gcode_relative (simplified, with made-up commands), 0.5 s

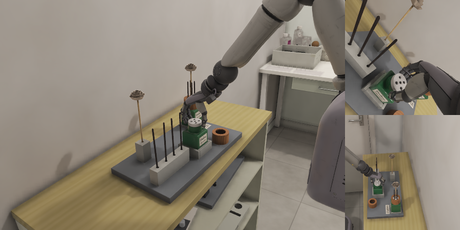R 508 -128 130, 0 0 -100, 100 7 0, 49, tips 12 7 104, 18 69 105, 3 69 105, -10 66 102. Base. Camera 40 543 548, 58 -69 -43, -78 -62 -5

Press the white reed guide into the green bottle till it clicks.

G91 G1 X0.0 Y0.1 Z14.6 A0.0 B0.0 C0.0 S49.7
M100 (thumb) -0.2 1.3 0.0
